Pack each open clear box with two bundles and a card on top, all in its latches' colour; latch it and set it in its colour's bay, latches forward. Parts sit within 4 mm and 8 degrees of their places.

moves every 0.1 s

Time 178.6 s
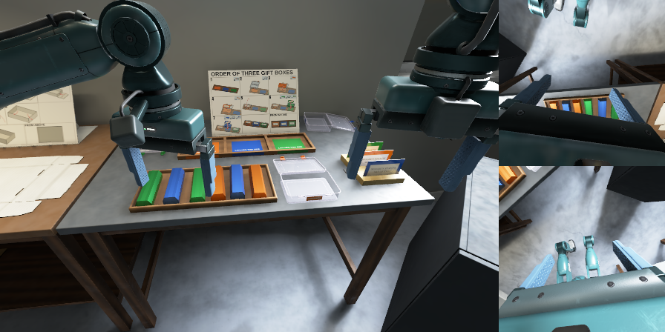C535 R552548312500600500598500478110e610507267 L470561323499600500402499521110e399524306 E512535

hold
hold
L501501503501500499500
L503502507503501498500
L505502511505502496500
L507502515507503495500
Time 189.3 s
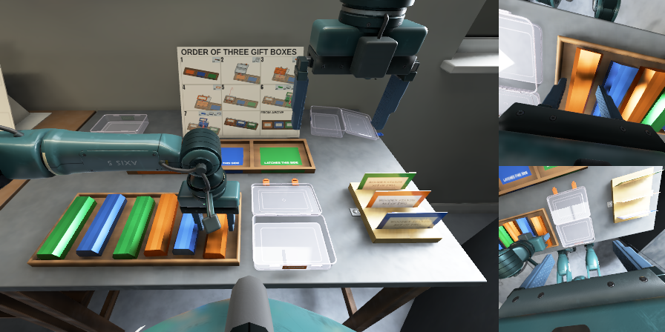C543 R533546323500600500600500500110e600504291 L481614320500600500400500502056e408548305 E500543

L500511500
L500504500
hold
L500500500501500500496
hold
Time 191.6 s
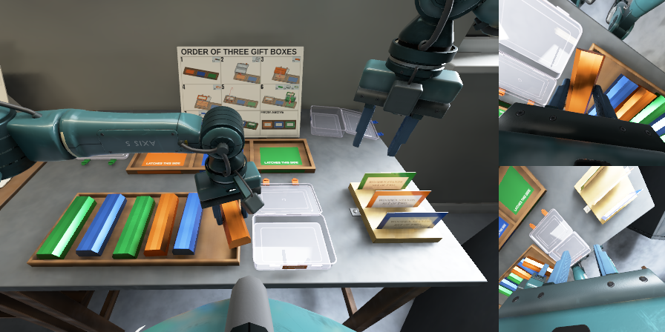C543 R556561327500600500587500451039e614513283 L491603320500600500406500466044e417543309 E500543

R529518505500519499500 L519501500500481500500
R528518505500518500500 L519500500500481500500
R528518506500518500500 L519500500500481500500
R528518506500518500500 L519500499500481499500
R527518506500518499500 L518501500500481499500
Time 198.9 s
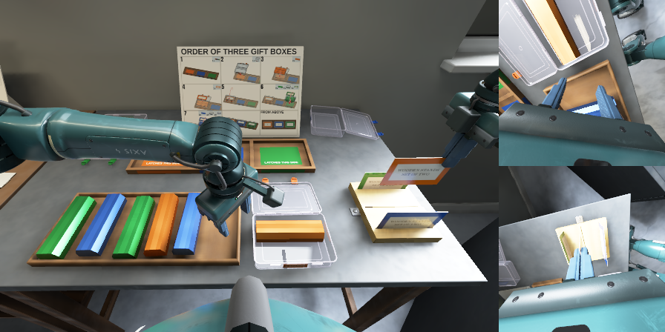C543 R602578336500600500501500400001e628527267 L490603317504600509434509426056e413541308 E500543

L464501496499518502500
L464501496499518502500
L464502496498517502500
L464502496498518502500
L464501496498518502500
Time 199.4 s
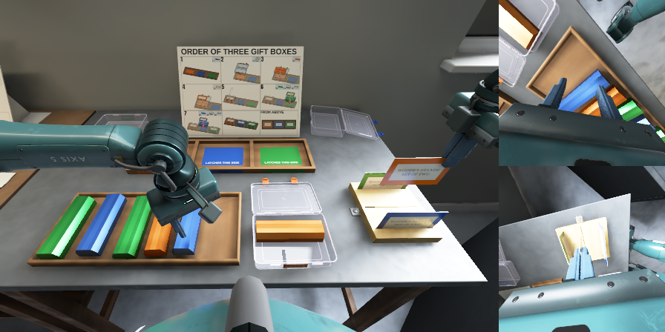C543 R602578336500600500501500400001e628527267 L471604315504600504413505451056e396540298 E500543

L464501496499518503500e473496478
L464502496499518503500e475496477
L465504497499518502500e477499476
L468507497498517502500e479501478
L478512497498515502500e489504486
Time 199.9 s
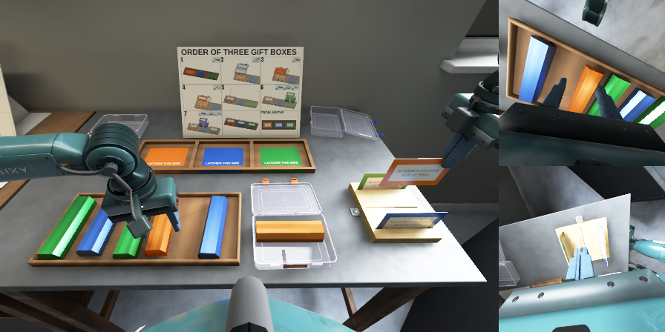C543 R602578336500600500501500400001e628527267 L453606313501600501402502482056e383540285 E500543

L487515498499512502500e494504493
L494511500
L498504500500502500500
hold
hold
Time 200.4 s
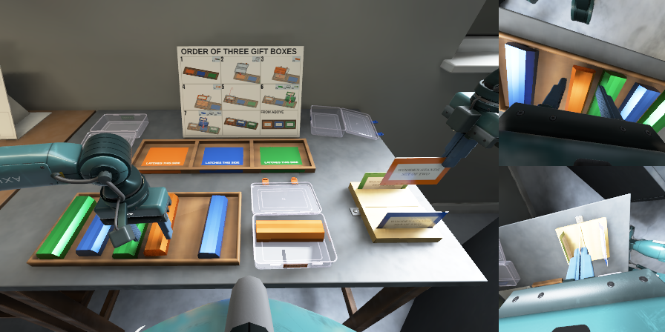C543 R602578336500600500501500400001e628527267 L449610312500600500400500494056e381541283 E500543

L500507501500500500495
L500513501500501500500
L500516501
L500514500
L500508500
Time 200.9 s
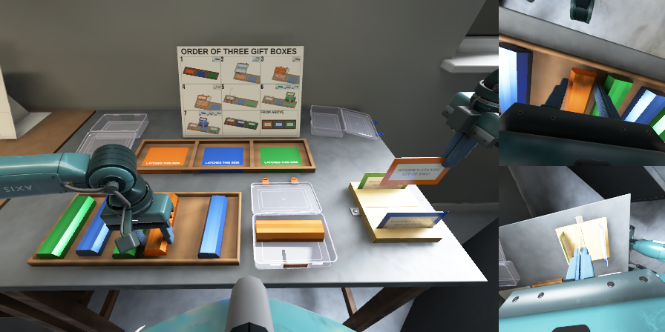C543 R602578336500600500501500400001e628527267 L449616312500600500400500495051e382543283 E500543

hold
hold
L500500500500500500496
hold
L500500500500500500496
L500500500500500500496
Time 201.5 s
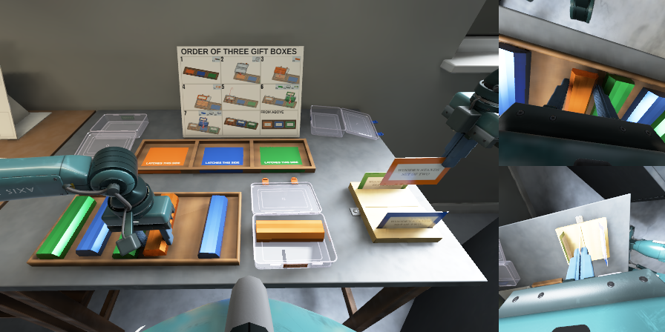C543 R602578336500600500501500400001e628527267 L449616312500600500400500495047e382544283 E500543

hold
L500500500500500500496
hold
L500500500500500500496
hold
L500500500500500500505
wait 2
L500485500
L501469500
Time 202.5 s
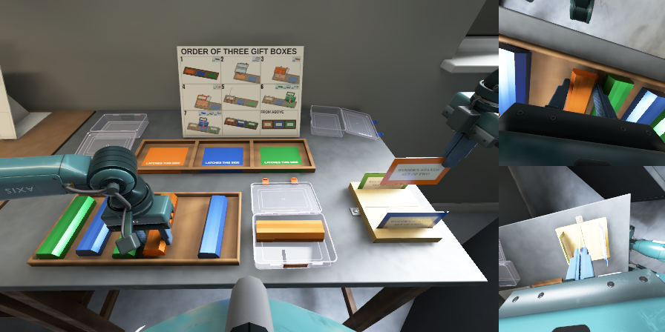C543 R602578336500600500501500400001e628527267 L449614312500600499400500495044e382543283 E500543

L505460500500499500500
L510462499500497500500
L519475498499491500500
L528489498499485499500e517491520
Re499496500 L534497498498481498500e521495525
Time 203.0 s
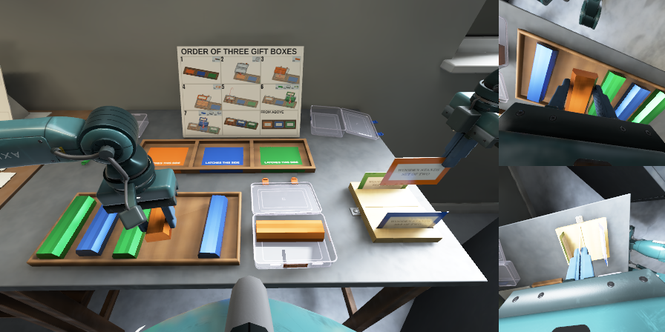C543 R602578336500600500501500400001e628527267 L455599312501600499401500485044e386536288 E500543

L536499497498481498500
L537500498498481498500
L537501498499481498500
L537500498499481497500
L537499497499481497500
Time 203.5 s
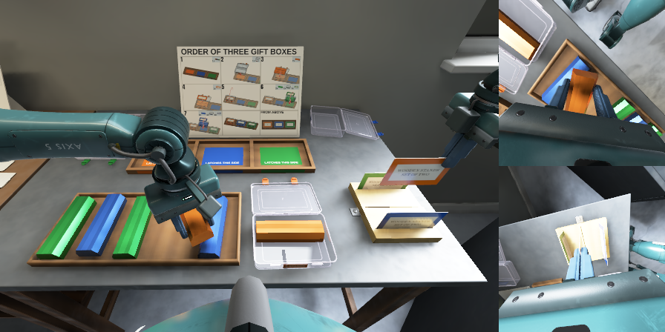C543 R602578336500600500501500400001e628526267 L476599311505600497414502449044e400537300 E500543

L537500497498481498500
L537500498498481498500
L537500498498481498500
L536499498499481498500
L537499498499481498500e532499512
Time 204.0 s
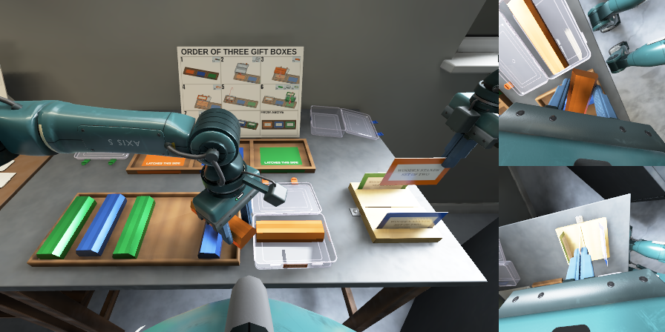C543 R602578336500600500501500400001e628526267 L496599310509600497438503422044e417539309 E500543

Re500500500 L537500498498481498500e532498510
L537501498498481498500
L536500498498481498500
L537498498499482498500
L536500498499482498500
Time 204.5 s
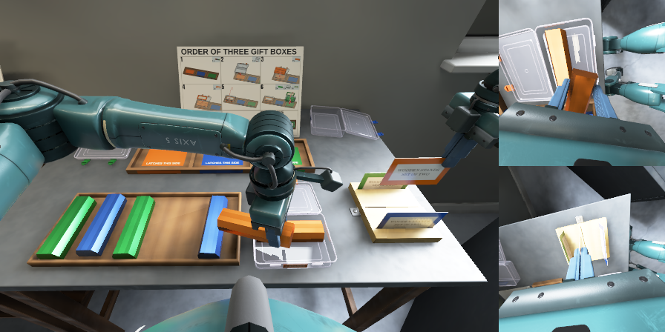C543 R602578336500600500501500400001e628526267 L516599309513599498469502405044e434539313 E500543

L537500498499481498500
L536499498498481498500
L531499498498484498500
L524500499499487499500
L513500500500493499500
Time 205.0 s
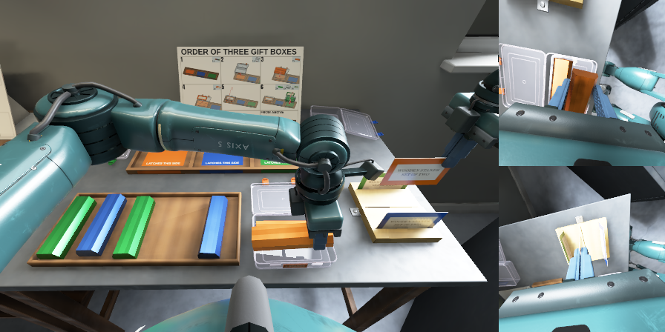C543 R602578336500600500501500400001e628526267 L533599308516599500500500400044e450540314 E500543

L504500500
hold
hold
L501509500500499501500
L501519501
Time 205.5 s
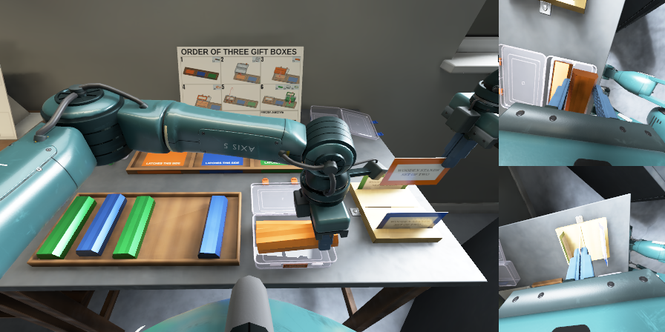C543 R602578336500600500501500400001e628526267 L534601308516599500502500400044e451540314 E500543

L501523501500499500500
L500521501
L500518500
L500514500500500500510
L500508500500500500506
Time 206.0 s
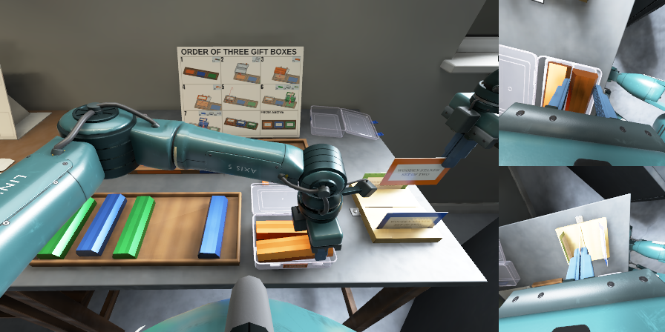C543 R602578336500600500501500400001e628526267 L535611308516599500503500400046e452546313 E500543

hold
hold
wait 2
L494495506502500503500
L488491514505500505500
L483493521508499507500
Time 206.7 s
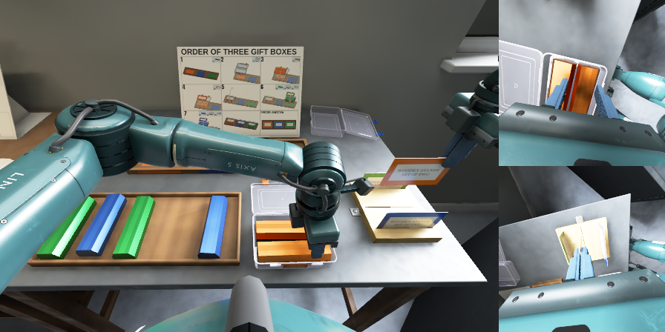C543 R602578336500600500501500400001e628526267 L532610311513599504503504400050e451544313 E500543

L479498525509499509500
L480500523509499509500
L484501519507499507500
L491505510504500504500
L497509504
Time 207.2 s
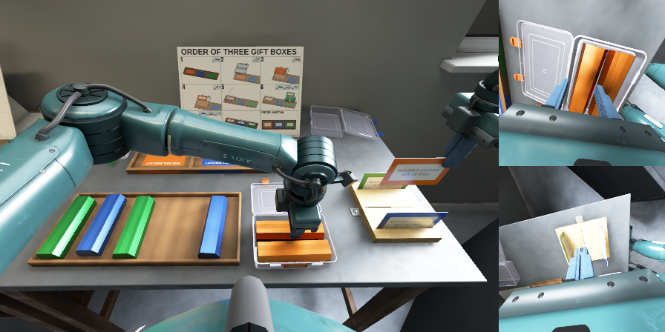C543 R602578336500600500501500400001e628526267 L523610321500599517503517401050e450539314 E500543

L500508503
L501505504
L500503502
hold
hold
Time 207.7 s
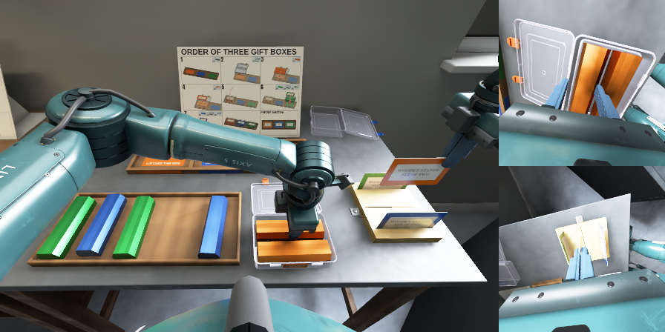C543 R602578336500600500501500400001e628526267 L524613323500599517502517402050e451541314 E500543

hold
R485502503497501500500 L500493501505500500500
R470504506494501500500 L500485502511500500500
R459505508491500500500 L500479503515500500500
R455505509490500500500 L499476503517500501540
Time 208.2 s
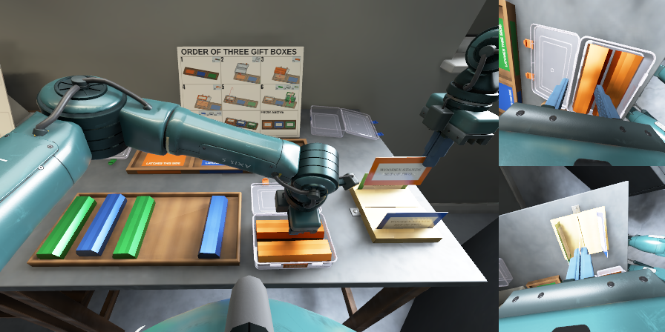C543 R592579338500600492501492400001e623524276 L523607323500595530502530405050e451536313 E500543

R452505509490500500500 L498475503517500501540
R451505509490500500500 L497475503517501500540
R451506509490500500500e464496536 L495475503517501500535
R451506509490500500500e461498535 L494475503517500501500
R452505509490500500500e458501533 L493475503518500501500
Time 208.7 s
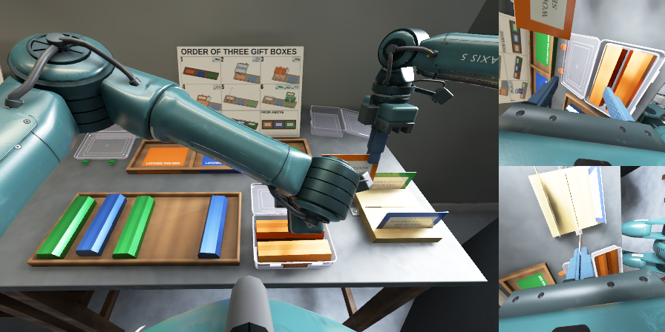C543 R566582343501596473501473404001e605522296 L521594325500581559501559419088e453525312 E500543

R452505510490500501500 L493475503518500500500
R452505508490500500500 L493475503517500500500
R451503505490500500500 L494475503516500501500
R455495494490500500500 L495479502514500501500
R460488482489501500500 L496483501512500500500
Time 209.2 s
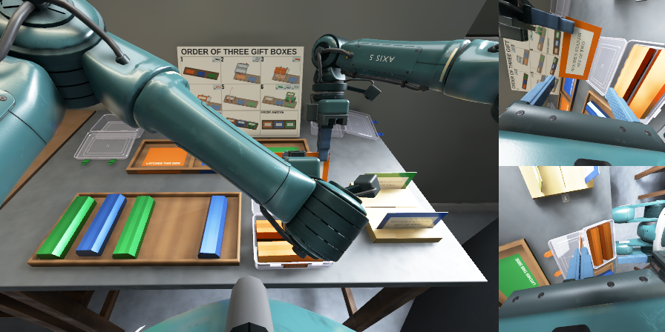C543 R543584347501590456501456410001e581526309 L518582326500561579500579439096e456516309 E500543

R470485477491501500500 L497490500507500500500
R480486479494500501500
R490491487496500501500
R497497495498500500500
hold
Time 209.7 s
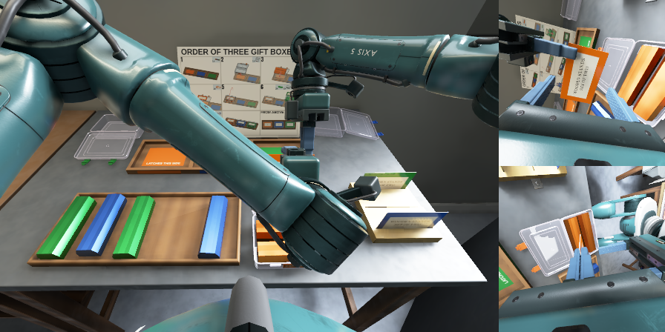C543 R531577337500584445500445416001e578525310 L517578327500554584500584446096e456514308 E500543

hold
L500507511500500501497
L499513521499500501500
L499514523499500500497
L499511518
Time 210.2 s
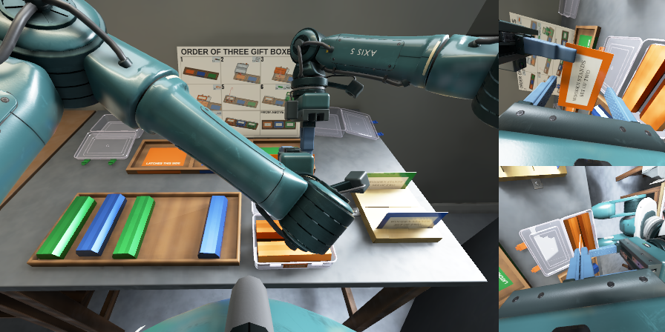C543 R531577337500584445500445416001e578525310 L517582333499555583500583445090e455517309 E500543

L500506509
hold
hold
L500500500500500500497
hold
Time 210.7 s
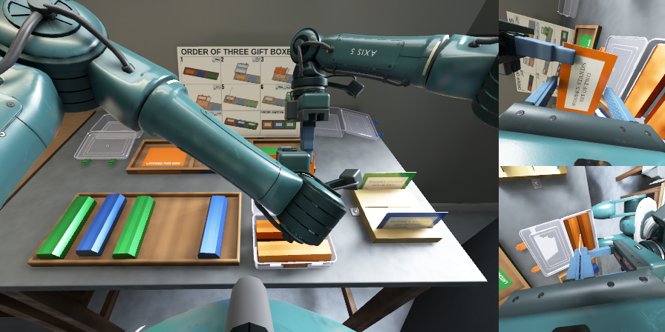C543 R531577337500584445500445416001e577525310 L517584336499555583500583445087e454518310 E500543

L500500500500500500497
hold
L500499500500500500497
hold
L500500500500500500497
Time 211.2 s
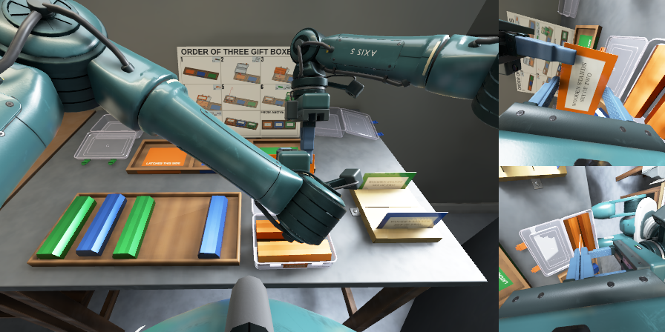C543 R531577337500584445500445416001e578525310 L517584336499555583500583445081e454518310 E500543

hold
L500500500500500500497
hold
L500500500500500500497
hold
L500500500500500500497
hold
hold
R500500500500500500530
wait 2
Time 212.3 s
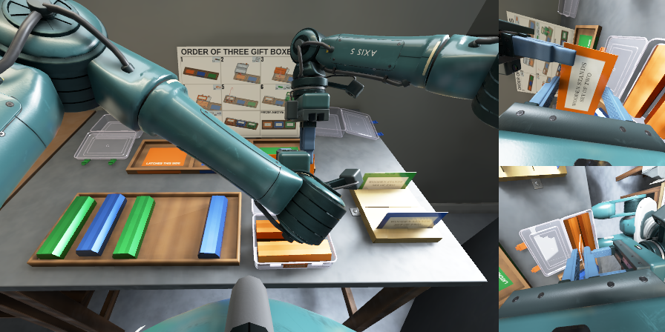C543 R531577337500584445500445416014e578525310 L517584336499555583500583445080e454518310 E500543

hold
hold
hold
R507495504
R519485511
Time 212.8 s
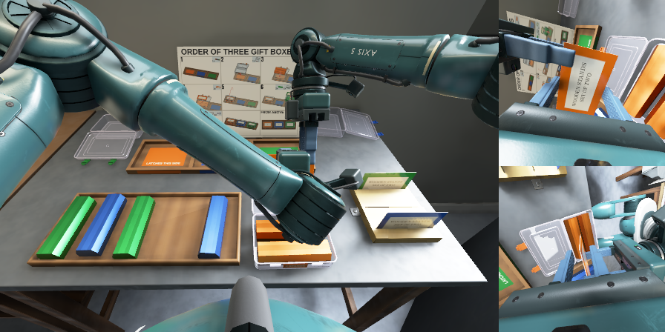C543 R531577338500584445500445416030e578525310 L517584336499555583500583445080e454518310 E500543

R524483514501497501500e503489496 L501502498497500500500
R520491512503490503500e500487497 L503506495492500500500
R514499509505485504500e500490498 L504509491487500500500
R511503508505482505500e502495498 L505511489484500499500
R510505507505482505500 L506512488483500499500
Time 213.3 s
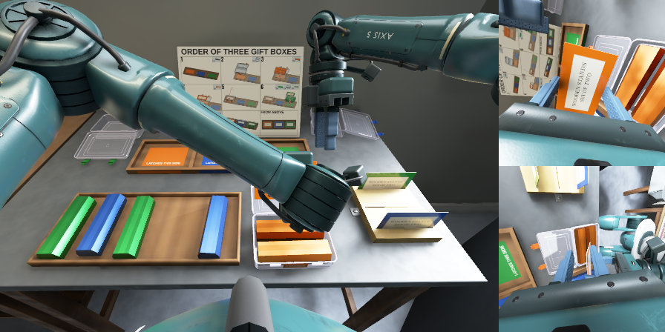C543 R541573344505587451520451415030e579520309 L518587332499568573500573432080e453520311 E500543

R509506507505482505500 L507513487482500500500
R509506507505482505500 L506513487482500500500
R509505507505482506500 L506512487482499499500
R509505508505482506500 L506511487482499499500
R509506508505482505500 L506512486481500500500
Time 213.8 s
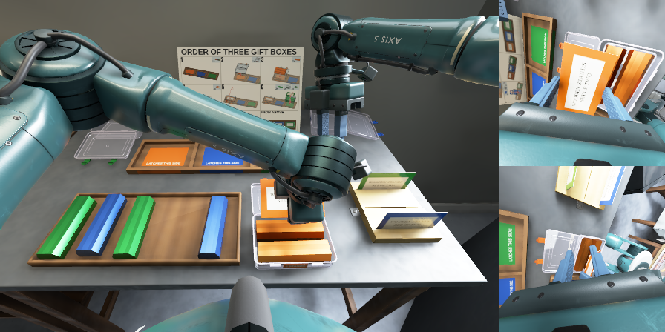C543 R546576348511592462552462423030e583520308 L522594325499589547502547412080e451526312 E500543

R508506507505482505500 L506512486481500500500
R508505507506482505500 L506511486482500499500
R509505507506483505500 L506510486483500499500
R509505508505482506500 L506510486482500499500
R508506508505482506500 L506509488483500500500
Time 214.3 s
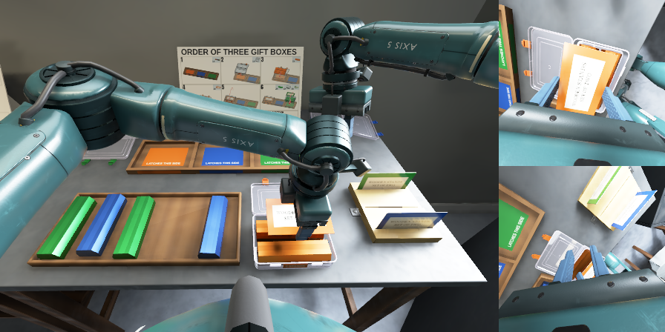C543 R550579351512596474575474440030e588521306 L525600319500598518502518402080e451534313 E500543

R508506508505482505500 L505508490486500500500
R506504505504486504500 L503505493491500500500
L501502497
R500500501
hold
